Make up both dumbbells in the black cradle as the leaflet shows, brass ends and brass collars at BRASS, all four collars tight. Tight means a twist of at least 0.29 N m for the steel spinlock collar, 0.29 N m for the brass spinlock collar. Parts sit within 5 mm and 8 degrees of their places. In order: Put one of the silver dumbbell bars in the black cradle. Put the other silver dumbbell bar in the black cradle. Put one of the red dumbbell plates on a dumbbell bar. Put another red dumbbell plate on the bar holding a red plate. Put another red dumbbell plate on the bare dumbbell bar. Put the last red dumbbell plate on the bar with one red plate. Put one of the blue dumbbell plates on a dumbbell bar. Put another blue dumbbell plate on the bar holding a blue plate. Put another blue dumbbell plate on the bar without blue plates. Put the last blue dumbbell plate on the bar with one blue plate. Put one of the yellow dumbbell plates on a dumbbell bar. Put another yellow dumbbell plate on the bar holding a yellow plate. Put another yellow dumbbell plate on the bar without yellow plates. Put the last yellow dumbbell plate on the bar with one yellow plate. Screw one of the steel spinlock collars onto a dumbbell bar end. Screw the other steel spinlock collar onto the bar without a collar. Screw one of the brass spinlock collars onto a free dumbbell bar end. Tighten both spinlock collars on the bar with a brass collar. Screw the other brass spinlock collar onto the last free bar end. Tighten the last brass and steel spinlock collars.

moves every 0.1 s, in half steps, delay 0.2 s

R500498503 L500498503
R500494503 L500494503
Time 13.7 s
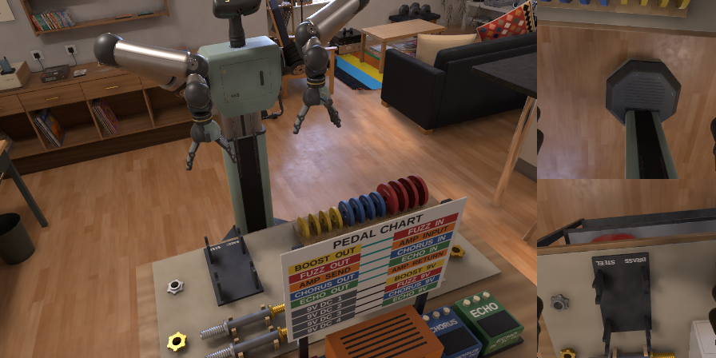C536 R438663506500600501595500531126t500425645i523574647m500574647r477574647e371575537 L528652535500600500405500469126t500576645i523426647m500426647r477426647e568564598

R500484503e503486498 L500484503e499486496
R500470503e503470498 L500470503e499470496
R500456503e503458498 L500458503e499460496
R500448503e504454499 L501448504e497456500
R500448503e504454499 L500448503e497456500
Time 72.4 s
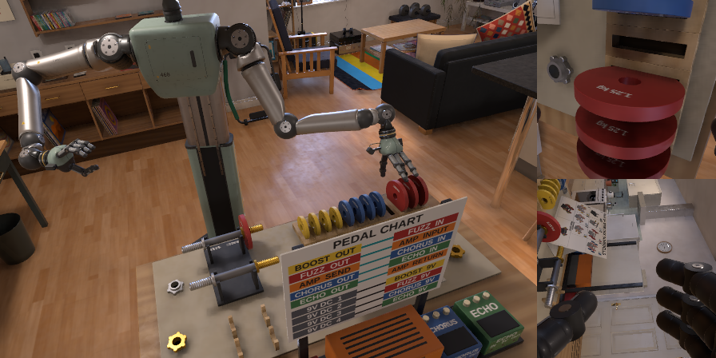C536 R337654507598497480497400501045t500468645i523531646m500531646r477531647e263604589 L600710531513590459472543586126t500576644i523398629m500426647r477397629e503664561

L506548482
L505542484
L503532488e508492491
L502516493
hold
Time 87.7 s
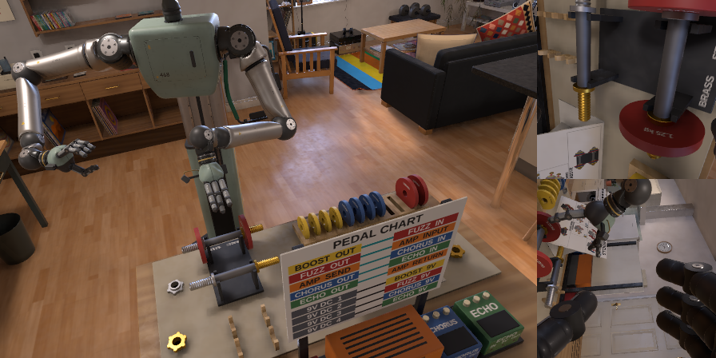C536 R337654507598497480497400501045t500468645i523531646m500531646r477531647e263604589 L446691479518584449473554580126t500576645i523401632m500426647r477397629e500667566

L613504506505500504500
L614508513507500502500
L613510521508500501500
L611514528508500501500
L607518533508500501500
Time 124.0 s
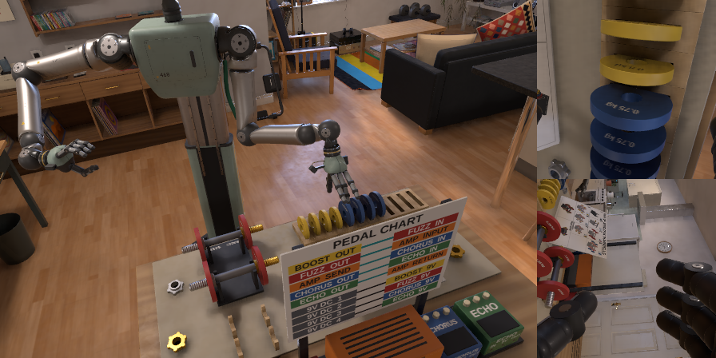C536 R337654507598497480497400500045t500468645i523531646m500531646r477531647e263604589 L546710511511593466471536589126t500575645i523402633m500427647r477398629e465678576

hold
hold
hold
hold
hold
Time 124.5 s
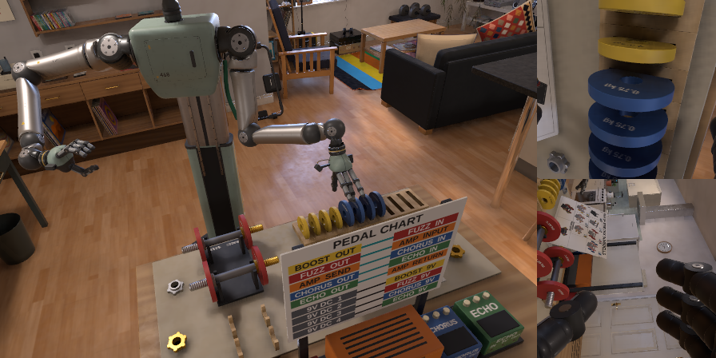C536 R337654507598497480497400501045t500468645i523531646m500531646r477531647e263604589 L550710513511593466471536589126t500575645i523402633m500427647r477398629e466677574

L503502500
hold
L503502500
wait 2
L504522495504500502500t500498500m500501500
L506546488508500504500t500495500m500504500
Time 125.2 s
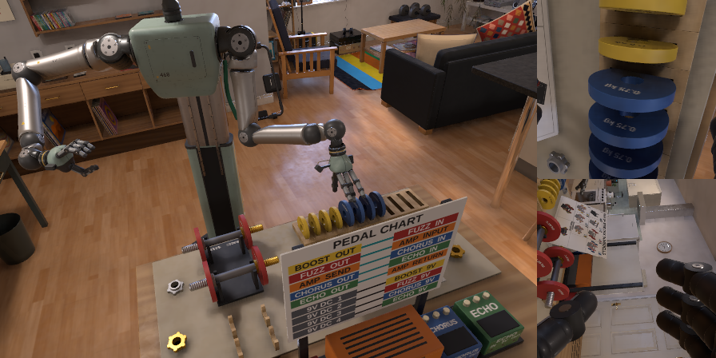C536 R337654507598497480497400501045t500468645i523531646m500531646r477531647e263604589 L550711512511593466471536589126t500575645i523402633m500427647r477398629e466677574

L508560484510500503500t500492500m500508500
L508562481507500502500t500496499m500503499
L506556482t500497499m500503499
L506544488t500498499m500502499
L502524496t500500501m500503501
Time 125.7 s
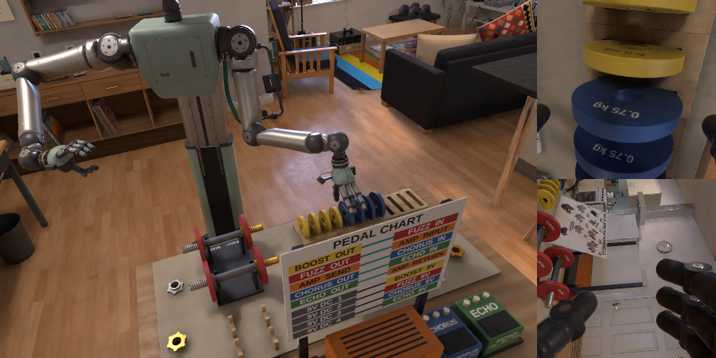C536 R337654507598497480497400500045t500468645i523531646m500531646r477531647e263604589 L551721510510595472471530591118t500569646i523402633m500433647r477398629e471677574

L500506500t500490503i500497498m500517503r500503503
L501500502500500500500t500498500i500495496m500501500r500499500
L501500502t500494501i500497497m500509501r500501501
Lt500502498i500497497m500492498r500499499
Li500498498m500497499
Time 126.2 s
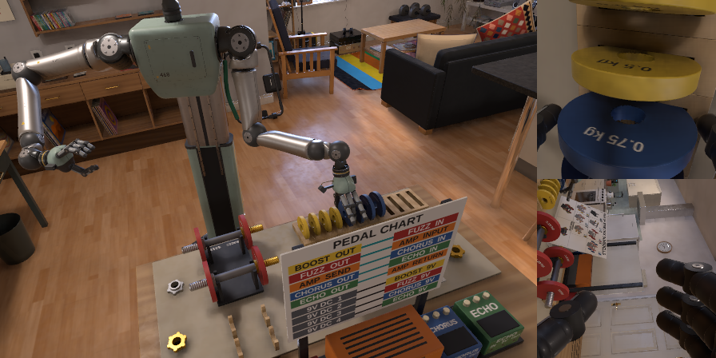C536 R337654507598497480497400501045t500468645i523531646m500531646r477531647e263604589 L552729507509596472470529591103t500564646i523400632m500444649r477398630e471677572

Lt500498499m500500499
L501502502t500494499m500507499
Lt500491500m500510499
L501502502t500489500m500510500
L503502500t500498501m500503501
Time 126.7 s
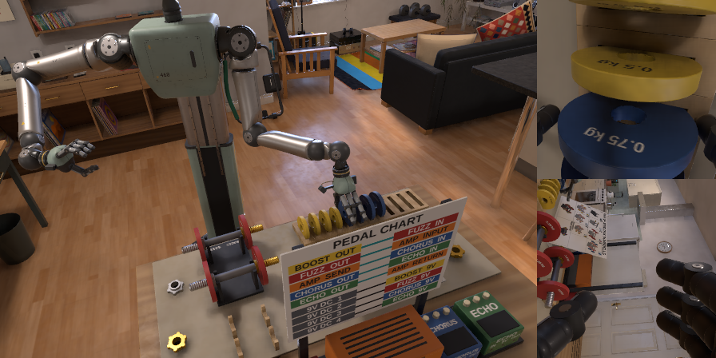C536 R337654507598497480497400500045t500468645i523531646m500531646r477531647e263604589 L552729507509596472470529591105t500563645i523400632m500441647r477399631e471677572

L503502500t500490502i500500499m500516501r500501500
Lt500479501i500502502m500532498r500503503
L503504500t500471500i500505504m500543494r500506505
Lt500470500i500506504r500506504
L503502500t500466498i500506504m500543492r500506505
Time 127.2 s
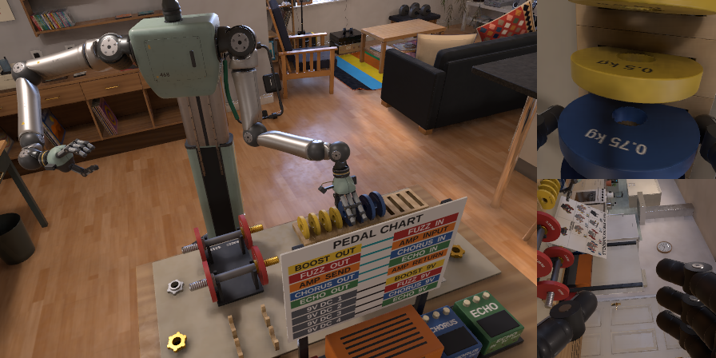C536 R337654507598497480497400501045t500468645i523531646m500531646r477531647e263604589 L552729507509596472470529591096t500560645i523401633m500447647r477401632e471677572

L501486502i500507504r500505504
L502466503i500507504r500507504
L502442503t500469498i500507504r500504502
L501426504i500507504r500501500
L491404502i500507504
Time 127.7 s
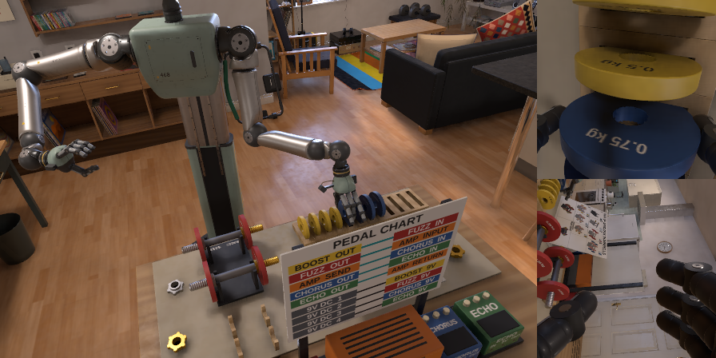C536 R337654506598497480497400500045t500468645i523531646m500531646r477531647e263604589 L552727507509596472470529591092t500558645i523412640m500448647r477410640e471677573

L478396497
L449418486
L418452475498500501500
L400480469498500501500
L396492467
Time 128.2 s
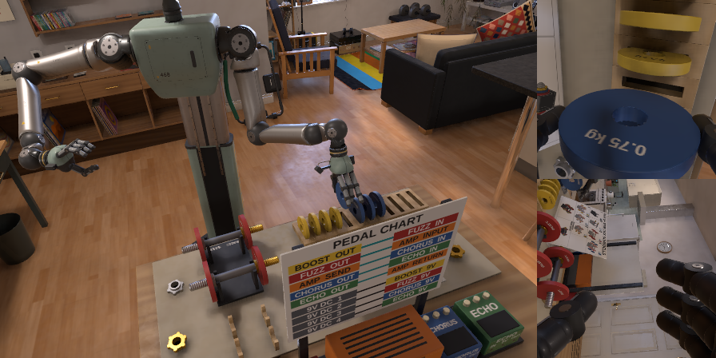C536 R337653507598497480497400501045t500468645i523531646m500531646r477531647e263604589 L546706505510596472470529591092t500557645i523420645m500448647r477416643e475677576

L394498468
L395500470497500500500
L398504470
L397508471496500501500
L400520476485500497500
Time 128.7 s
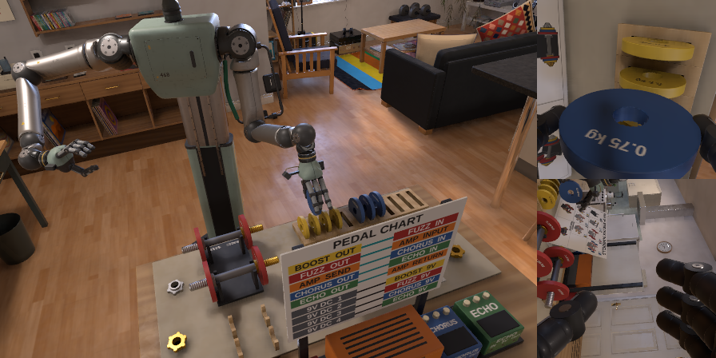C536 R337654506598497480497400500045t500468645i523531646m500531646r477531647e263604589 L518704496510595472470530591092t500558645i523421645m500448647r477416643e471680586

L402534482474502492500
L406544490467502490500e491500576
L414548493464500490500e498498570
L432542497471500492500e499496551
L452530497478500494500e499496531
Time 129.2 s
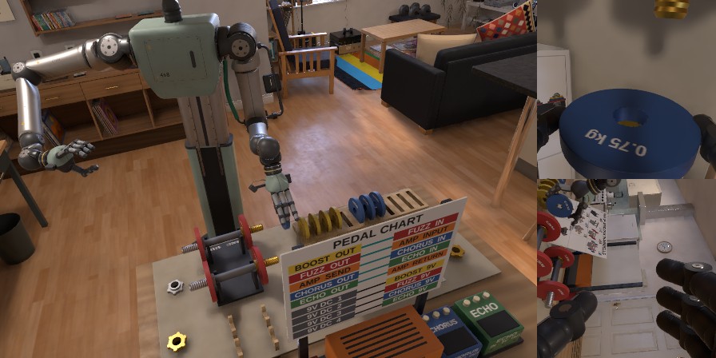C536 R337654506598497480497400500045t500468645i523531646m500531646r477531647e263604589 L493712490514591460472542586092t500558645i523421645m500449647r477416643e472680601

L478512497
L494502502
hold
hold
L502494503
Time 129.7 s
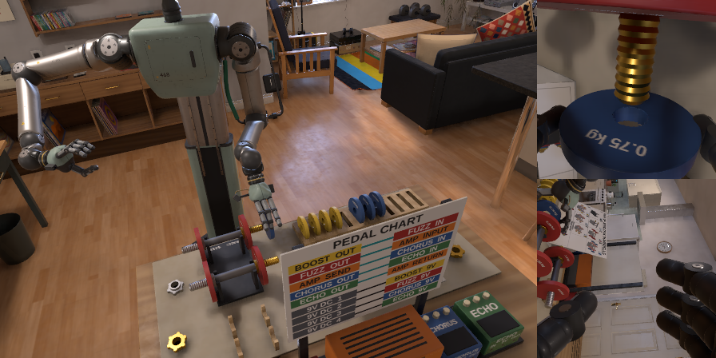C536 R337654506598497480497400500045t500468645i523531646m500531646r477531647e263604589 L479720488519580443475560576092t500558645i523421645m500449647r477416643e472679609

hold
L497494500499500498500
L490494497499496498500
L485494497500496497500
L487494500
L490496500
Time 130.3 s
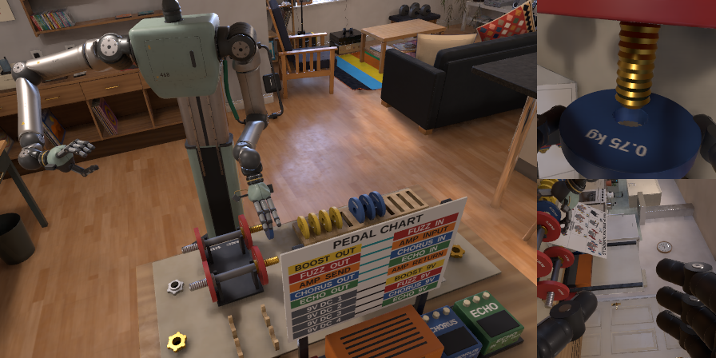C536 R337654507598497480497400500045t500468645i523531646m500531646r477531647e263604589 L478720487520580443475560576092t500558645i523421645m500449647r477416643e473679608

L492496499
L490496500
L490496500
L485494497
L478494494
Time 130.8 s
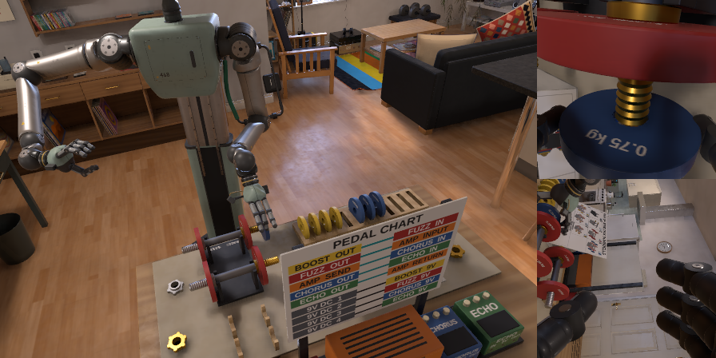C536 R337654507598497480497400500045t500468645i523531646m500531646r477531647e263604589 L475720486521580444475560576092t500558645i523421645m500449647r477416643e474680605

L469494493
L464496493
L465496491
L469494493
L479494496
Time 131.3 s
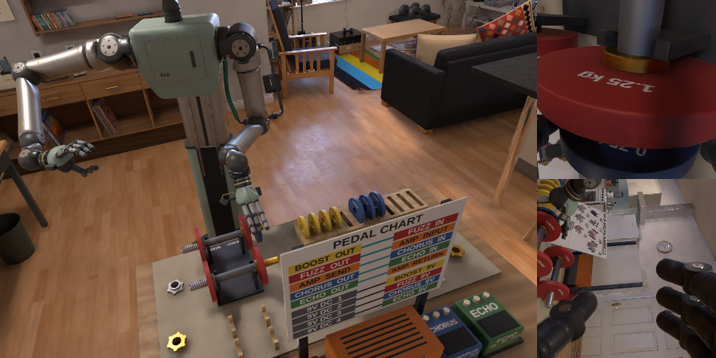C536 R337654506598497480497400500045t500468645i523531646m500531646r477531647e263604589 L469720484521580444475560576092t500558645i523421645m500449647r477416643e473680600

hold
hold
hold
hold
L498498501t500484501m500522499r500497498
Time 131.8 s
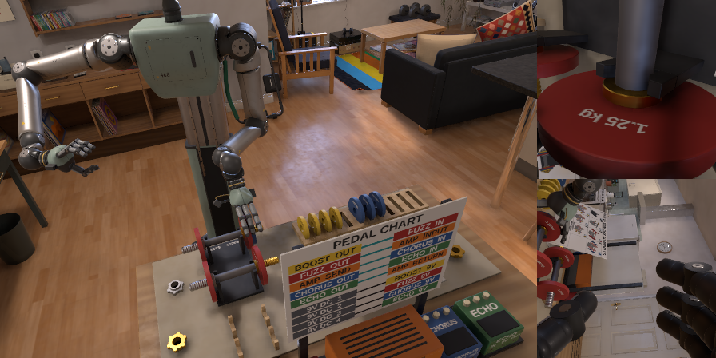C536 R337654507598497480497400501045t500468645i523531646m500531646r477531647e263604589 L464720483521580444475560576092t500558645i523421645m500449647r477416643e472680597

Lt500499500m500500501r500499500
Lt500501500m500499500
hold
Lt500500501m500500499
Lt500500501i500498499m500498500
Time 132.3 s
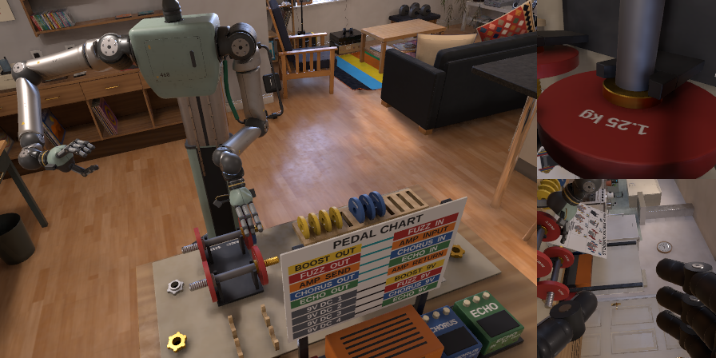C536 R337654507598497480497400501045t500468645i523531646m500531646r477531647e263604589 L464720483521580443475560576096t500560644i523421645m500447647r477416643e472680597

Lt500504501i500494497m500493500r500496497
Lt500509500i500487492m500485499r500489493
Lt500512500i500484490m500484499r500489493
Lt500511499i500487491m500486498r500489492
Lt500508499i500489492m500498500r500493494
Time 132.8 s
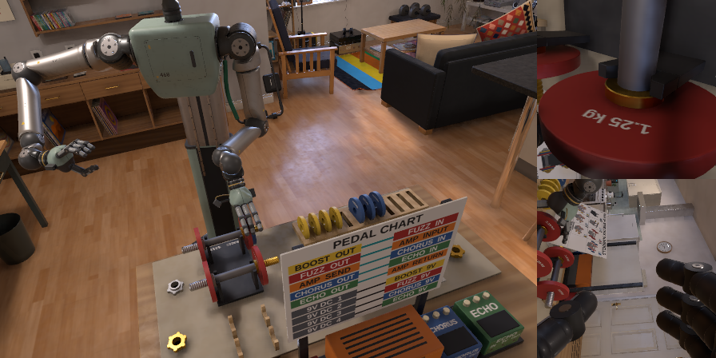C536 R337654507598497480497400501045t500468645i523531646m500531646r477531647e263604589 L464720482521580443475560576102t500563645i523417643m500443647r477414642e472680596

Lt500502499i500493494m500503500r500493494
Lt500496500m500505501r500493494
Lt500494501
Lt500495500i500496496r500497497
Lt500496500i500496496
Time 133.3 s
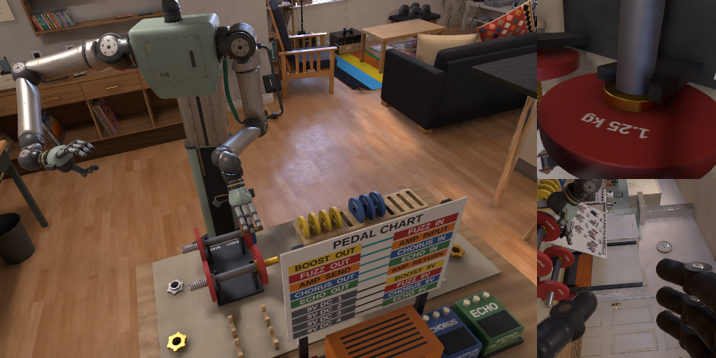C536 R337654507598497480497400501045t500468645i523531646m500531646r477531647e263604589 L463720482521580444475560576124t500574644i523400632m500433646r477401632e472680596

hold
Lt500497500
L509492508
L522482518
L540478525502500503500i500496496
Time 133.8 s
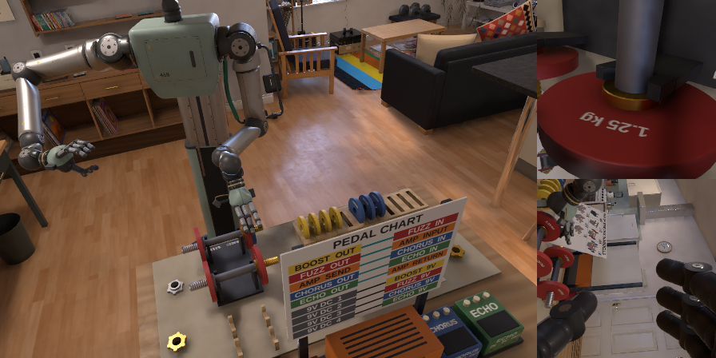C536 R337654507598497480497400501045t500468645i523531646m500531646r477531647e263604589 L463720483521580444475560576117t500569644i523402633m500434647r477398629e472680596

L561480523509500505500
L583478519515500506500t500501500
L600476518521502507500
L607476521522502508500i500494494
L610478524522500508500
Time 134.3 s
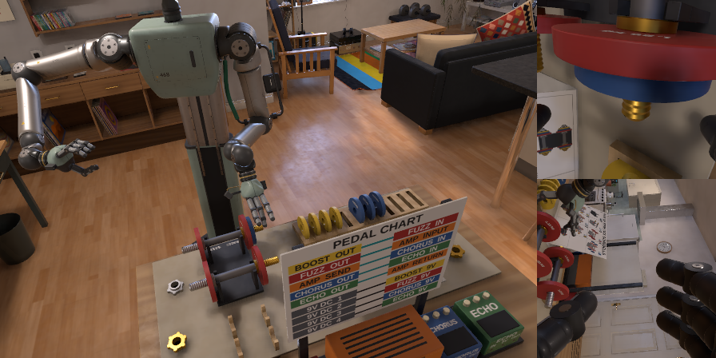C536 R337654507598497480497400501045t500468645i523531646m500531646r477531647e263604589 L476715488519584449473555579115t500567645i523402633m500434647r477398629e476680601

L609480527522500508500i500496496
L611482528522502508500i500496496
L612488530516500505500
L611494532i500496496
L612498540
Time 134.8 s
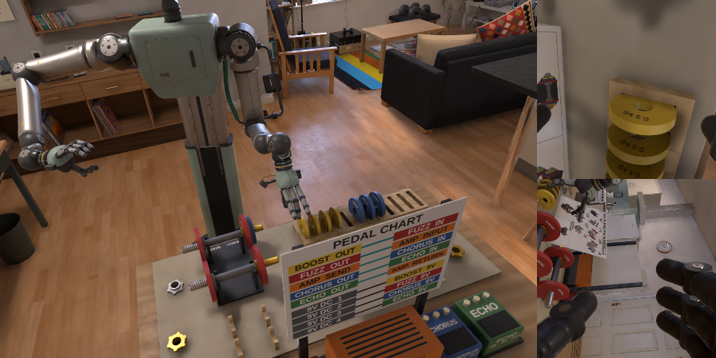C536 R337654507598497480497400501045t500468645i523531646m500531646r477531647e263604589 L502710493512593465471537588116t500568645i523401633m500434647r477398629e470680593

L608500545499500498500
L604504546496500498500
L604508546i500496496
L606508545
L604508543498498497500
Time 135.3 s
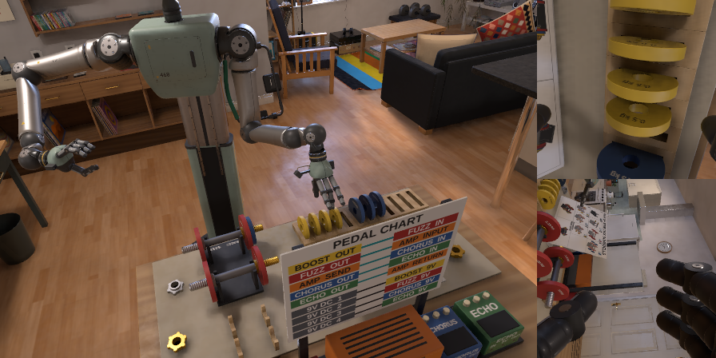C536 R337654507598497480497400501045t500468645i523531646m500531646r477531647e263604589 L533709504510594468471533590116t500568645i523402633m500434647r477398629e467679582

L592508540i500494494
L571506533
L544502521499500498500i500496496
L519500511i500496496
hold
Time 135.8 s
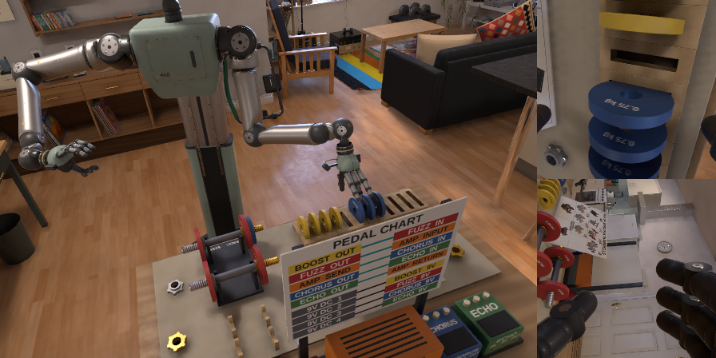C536 R337654507598497480497400500045t500468645i523531646m500531646r477531647e263604589 L558711515510594466471535589116t500568645i523401633m500434647r477398629e472676571

Li500496496
hold
hold
L505520494506500501500t500498500m500502500
L507542487510500503500t500496501i500496496m500505501
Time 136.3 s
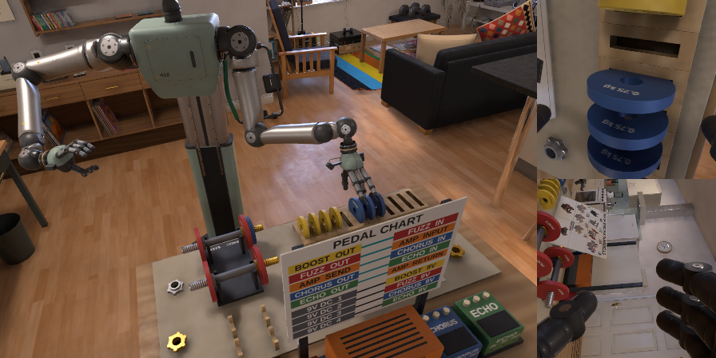C536 R337654507598497480497400500045t500468645i523531646m500531646r477531647e263604589 L560712516511593466471536589116t500568645i523402633m500434647r477398629e473676570

L508558481510500503500t500491502i500498498m500514502r500504504
L508560481507500502500t500499501i500496496m500502501r500499500
L505554484t500501500m500496499
L506542488t500503499
L504524495
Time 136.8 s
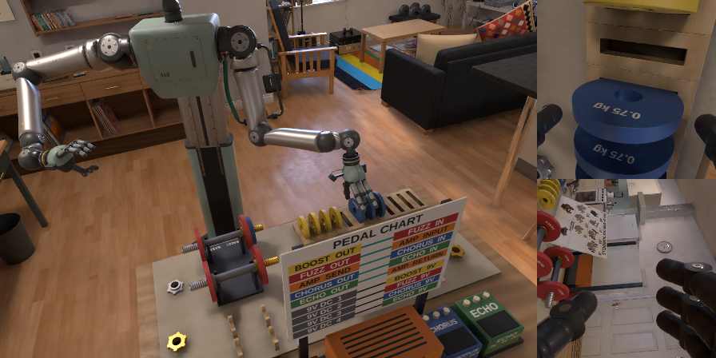C536 R337654507598497480497400500045t500468645i523531646m500531646r477531647e263604589 L561723512509596472470529591103t500563646i523403634m500443648r477399630e477675570

L501508502i500495495
L500500503
hold
hold
L501500502t500498500m500502500
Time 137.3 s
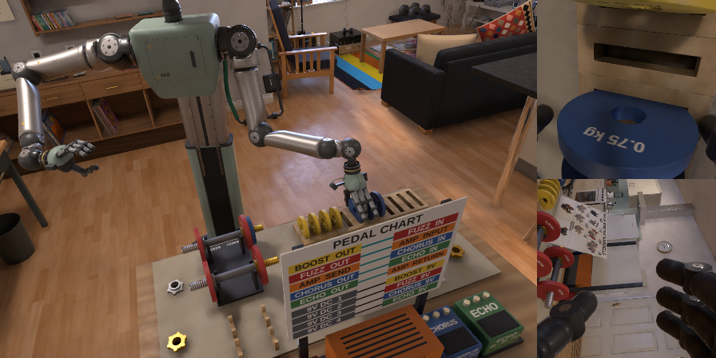C536 R337654507598497480497400501045t500468645i523531646m500531646r477531647e263604589 L562729510509596472470529591112t500565645i523402634m500436647r477399630e477675568

L501502502t500494500m500505500
L501502502t500491500m500508500
L501502502t500490500m500510500
L503502500t500497500m500511500
Lt500501501m500503501r500499499
L503502500t500492502i500497498m500516501r500501501
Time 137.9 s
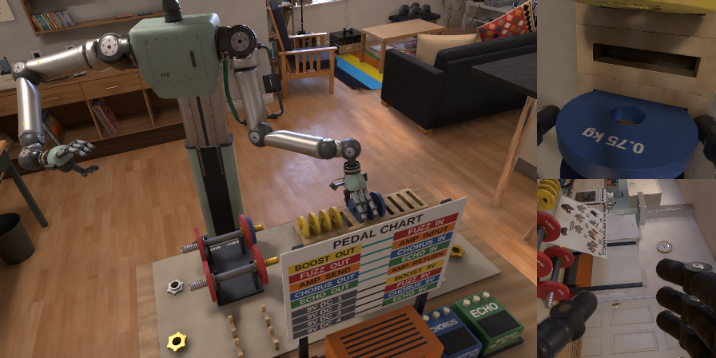C536 R337654507598497480497400501045t500468645i523531646m500531646r477531647e263604589 L562729510509596472470529591099t500560645i523402633m500444647r477399630e477675568

L501504502t500480502i500501500m500530499r500504503
L501504502t500471501i500504503m500541495r500506505
L501502502i500506505r500507505
L501486502t500467498i500507505m500542492r500506505
L501466502i500507505r500507505
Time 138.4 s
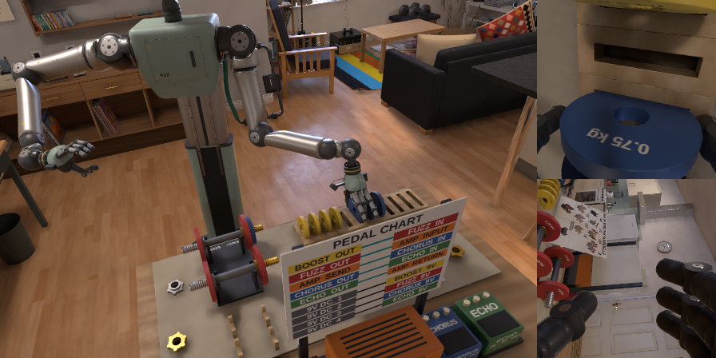C536 R337654507598497480497400501045t500468645i523531646m500531646r477531647e263604589 L562729510509596472470529591095t500561645i523403634m500449647r477402634e478674567

L501442502m500542492r500507504
L501426504i500506503m500543492r500505503
L492404503r500505503
L480392498i500504502r500506503
L455408484497500500500i500506503r500505503e513504523
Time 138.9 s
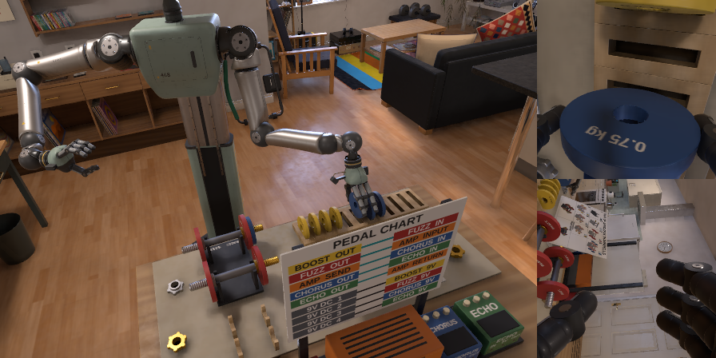C536 R337653506598497480497400500045t500468645i523531646m500531646r477531647e263604590 L562720510509596472470529591092t500558645i523412641m500449647r477413641e479675569

L426436474494500499500e490510526
L406456467492500499500i500505502r500503501e473512531
L399468465492500499500e470512533
L396476464492502499500e475510532
L398476463492502499500i500501500r500502501
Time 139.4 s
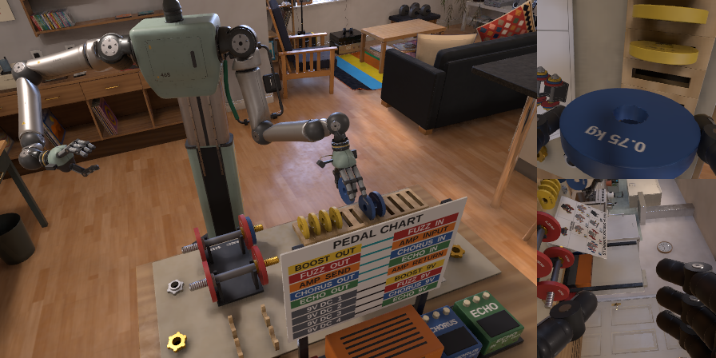C536 R337654506598497480497400500045t500468645i523531646m500531646r477531647e263604589 L548700505511595469470533590092t500558645i523420644m500449647r477419644e479677576

L402476465493500498500
L402476465493500498500
L402478465492500499500
L399476462492500499500
L398476463492500499500
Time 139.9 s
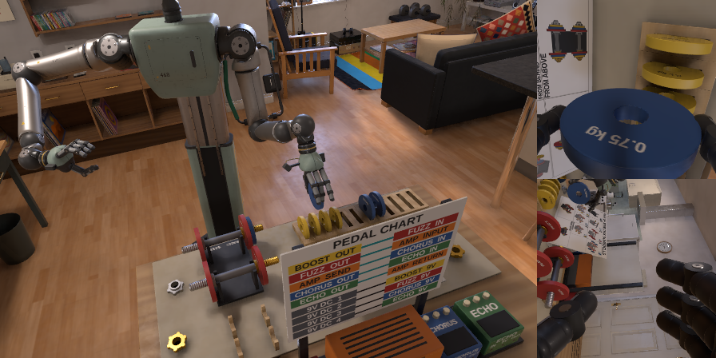C536 R337654507598497480497400501045t500468645i523531646m500531646r477531647e263604589 L520695494513592463472539588092t500558645i523423645m500449647r477422645e476679586

L402476465492502499500
L399478467492502499500
L397480469493500501500
L396484474493500501500
L395486475493502501500
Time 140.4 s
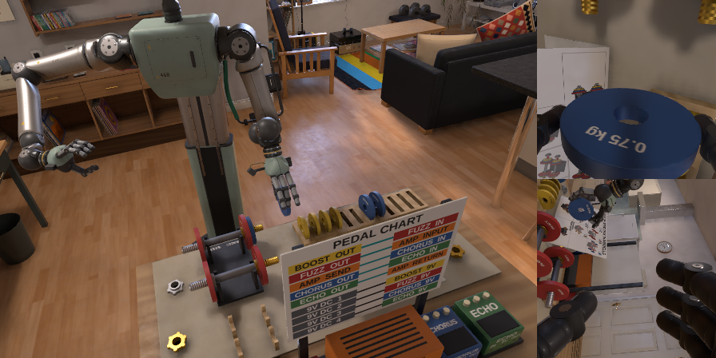C536 R337654506598497480497400500045t500468645i523531646m500531646r477531647e263604589 L492691483515589457473545585092t500558645i523423645m500449647r477422645e488677588

L394490481494502499500
L392492482494500499500
L394492484493500501500
L394492484493502501500
L391490483494502499500
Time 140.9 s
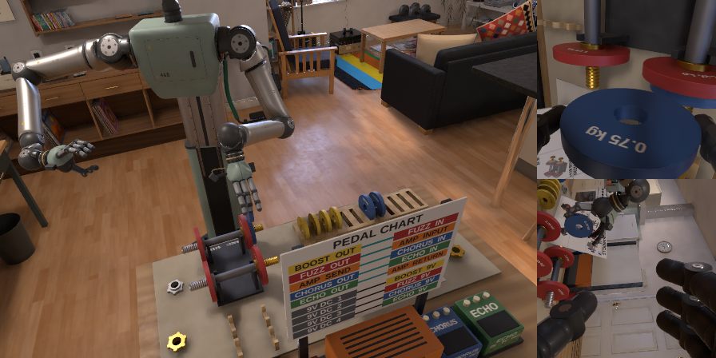C536 R337654506598497480497400500045t500468645i523531646m500531646r477531647e263604590 L463690477517587453473550582092t500558645i523423645m500449647r477422645e499670573

L392490482494500499500
L392490482493500501500
L392492485494502499500
L392492485494502499500
L392494485494500499500
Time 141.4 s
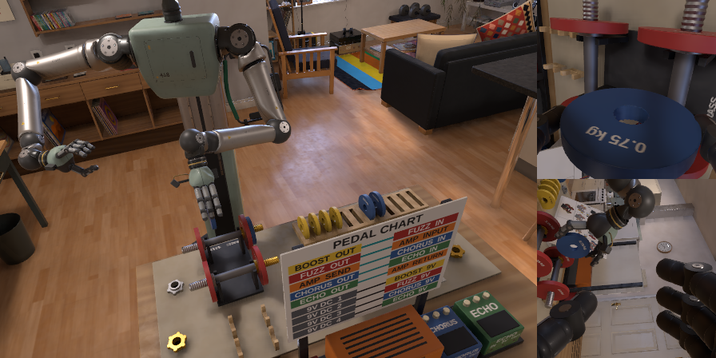C536 R337654506598497480497400500045t500468645i523531646m500531646r477531647e263604590 L437690473518584448474555580092t500558645i523423645m500449647r477422645e493663553

L395502485494500499500
L405518485493502501500
L441550485
L479582486498500501500
L506600488
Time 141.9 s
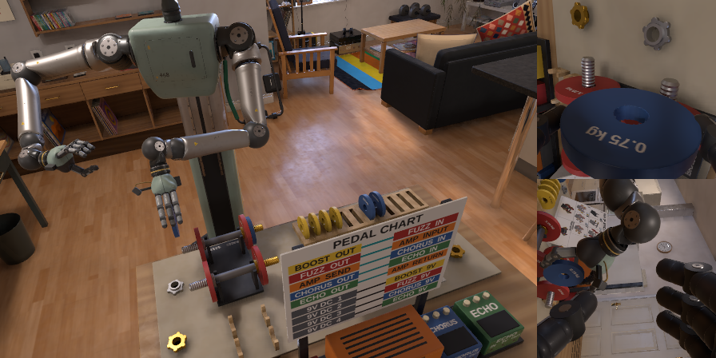C536 R337654506598497480497400500045t500468645i523531646m500531646r477531647e263603590 L407691467519581444475559577092t500558645i523423645m500449647r477422645e473658539

L514594489
L512556496
L507518502
hold
L504494505
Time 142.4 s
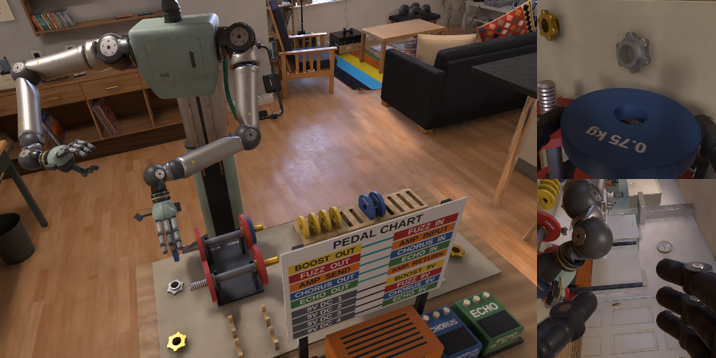C536 R337654506598497480497400500045t500468645i523531646m500531646r477531647e263603590 L403715463519580443475560576092t500558645i523423645m500449647r477422645e467663544

hold
hold
hold
L502492503
hold
hold
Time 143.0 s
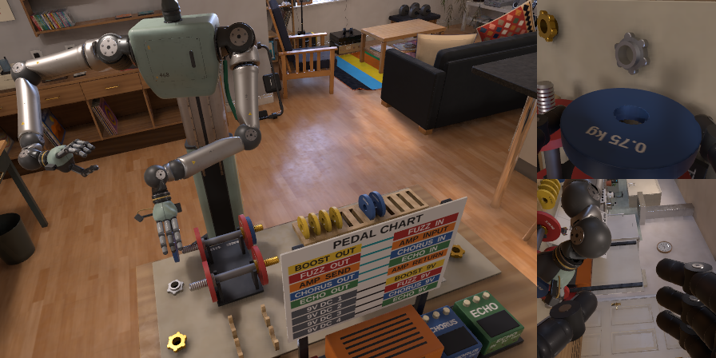C536 R337654506598497480497400500045t500468645i523531646m500531646r477531647e263603590 L403715463519580443475560576092t500558645i523423645m500449647r477422645e467663545

hold
L504516502
L506534498
L506526501
hold
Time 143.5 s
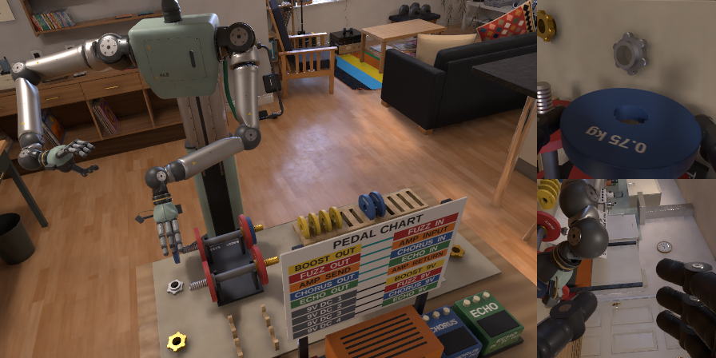C536 R337654507598497480497400500045t500468645i523531646m500531646r477531647e263603590 L404718463519580443475560576092t500558645i523423645m500449647r477422645e467663545

L501494504
hold
L502494503
hold
L505494504
L512492506500498500500
L515490506
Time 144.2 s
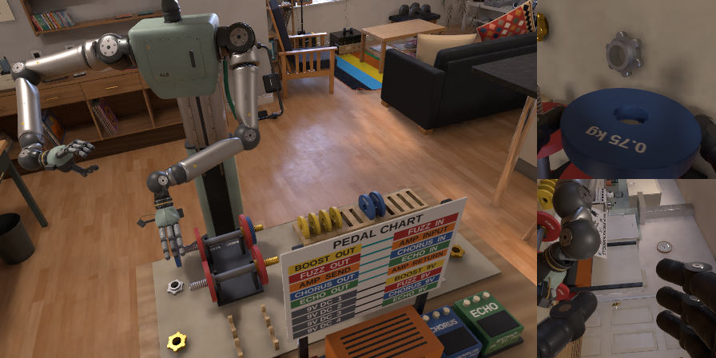C536 R337654506598497480497400500045t500468645i523531646m500531646r477531647e263603590 L404720462519580443475560576092t500558645i523423645m500449647r477422645e466664546

L515492506
L513494507
L513494507
L513494507
L513494507
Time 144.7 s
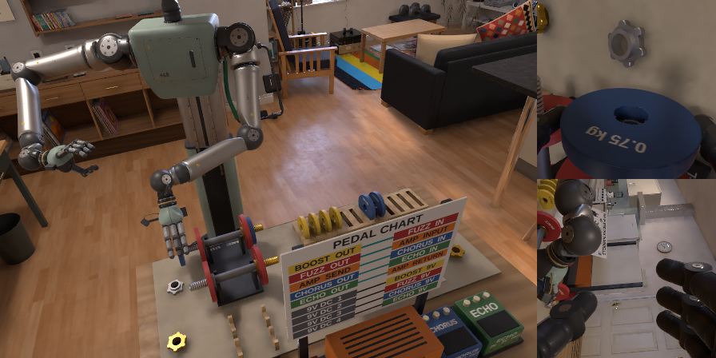C536 R337654506598497480497400500045t500468645i523531646m500531646r477531647e263603590 L407720463519580443475560576092t500558645i523423645m500449647r477422645e469664547

L517494509
L524494512
L533494513
L537494515
L539494515
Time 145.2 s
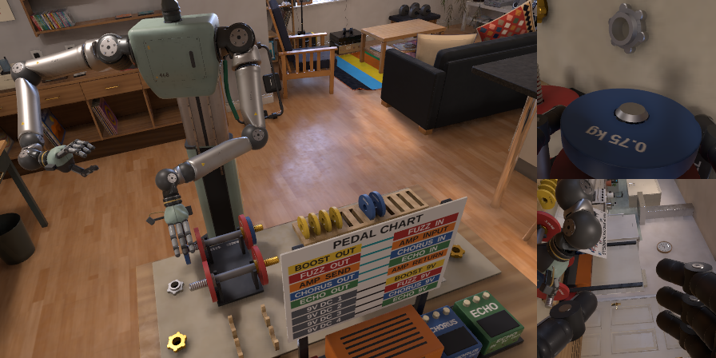C536 R337654506598497480497400500045t500468645i523531646m500531646r477531647e263603590 L412720465519580443475560576092t500558645i523423645m500449647r477422645e473665548

L534494514
L523494510
hold
hold
hold
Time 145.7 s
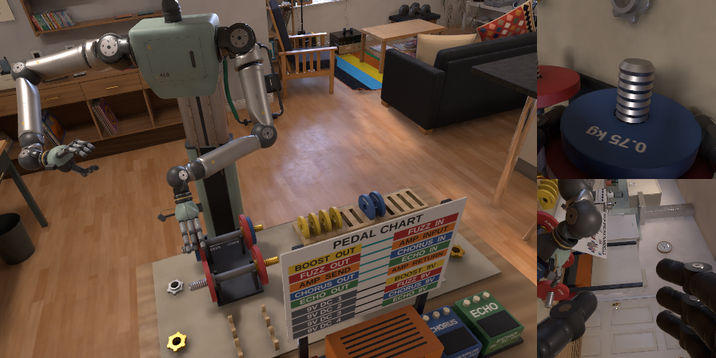C536 R337654507598497480497400500045t500468645i523531646m500531646r477531647e263604590 L419720467519580443475560576092t500558645i523423645m500449647r477422645e481666551

hold
L504498502t500484501m500522499
Lt500499500m500500501
Lt500501500m500499500
hold
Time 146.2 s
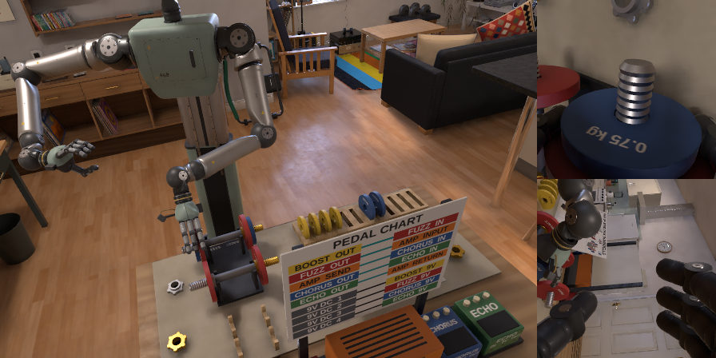C536 R337654507598497480497400500045t500468645i523531646m500531646r477531647e263604590 L420720467519580443474560576093t500559645i523423645m500449647r477422645e481666551

Lt500500501m500499500
L504498502i500498499m500498500r500498499
Lt500503501i500495498m500493500r500495498
Lt500508500i500486493m500485499r500486492
Lt500510500i500483491m500483498r500484490
